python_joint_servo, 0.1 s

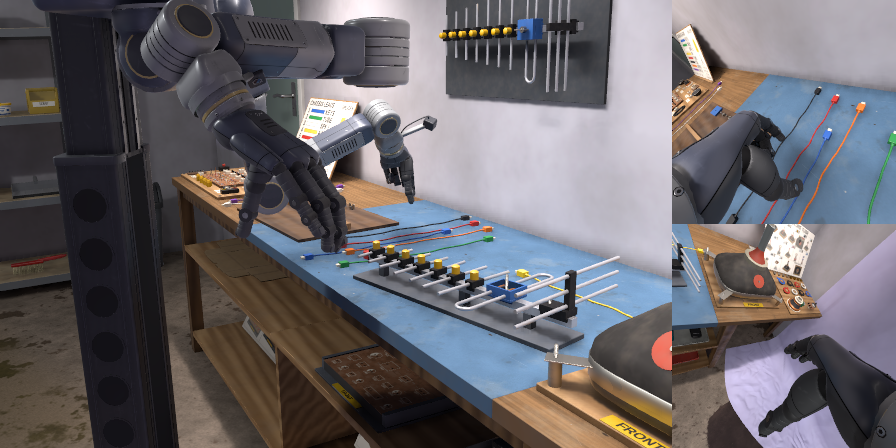R joints 5 88 86 124 -55 -104 -103, 291 -460 264, 0 0 -100, 94 -34 0, 96, tips 15 -12 123, 21 106 124, 4 106 125, -13 107 122, -28 104 102. L joints 47 16 -28 100 -22 -89 67, 442 454 113, 22 0 -98, -6 -100 -1, 41, tips 15 -8 124, 15 -85 125, 7 -44 74, -10 -40 66, -21 -39 59. Torso joints 581. Base. Camera 412 -1166 452, -9 96 -24, 100 9 -4
right.servo_j([0.084, 1.544, 1.509, 2.164, -0.958, -1.823, -1.798])
right.gripper.move(0.096)
right.move_thumb(0.015, -0.012, 0.123)
right.move_index(0.021, 0.106, 0.124)
right.move_middle(0.004, 0.106, 0.125)
right.move_ring(-0.013, 0.107, 0.122)
right.move_little(-0.028, 0.104, 0.102)
left.servo_j([0.826, 0.287, -0.483, 1.746, -0.391, -1.546, 1.169])
left.gripper.move(0.041)
left.move_thumb(0.015, -0.008, 0.124)
left.move_index(0.015, -0.085, 0.125)
left.move_middle(0.007, -0.044, 0.074)
left.move_ring(-0.010, -0.040, 0.066)
left.move_little(-0.021, -0.039, 0.059)
torso.move(0.581)
base.move(0.000, 0.000, 0.000)

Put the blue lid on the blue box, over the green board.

right.servo_j([0.083, 1.544, 1.508, 2.165, -0.959, -1.823, -1.798])
left.servo_j([0.925, 0.299, -0.427, 1.721, -0.358, -1.493, 1.117])
